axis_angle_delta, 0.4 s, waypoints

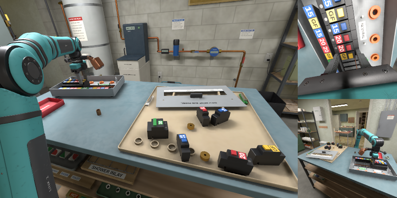R 564 612 961, 0 0 -100, 84 54 0, 53. Base. Camera 191 -280 1268, 66 57 -49, 63 -78 -6

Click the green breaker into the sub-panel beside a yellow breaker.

position: -0.5 -5.9 3.7; rotation: -0.02 0.02 1.00 3.1
base: 0.0 0.0 0.0
